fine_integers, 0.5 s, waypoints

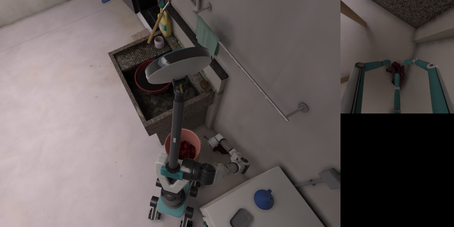R 610 -220 201, 33 3 -95, 57 -80 17, 45, tips 0 -29 200, 25 14 199, -25 14 200. Base. Camera -53 -151 2230, 39 19 -90, 27 -96 -9
61012,-22016,20078,28712,9566,4957,4496,0,-2926,19988,2508,1406,19939,-2492,1410,19964,0,0,0

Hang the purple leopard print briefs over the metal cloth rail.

61462,-22048,17213,28641,9553,5146,4532,0,-2911,20016,2509,1431,19921,-2505,1399,19946,-9,-25,0
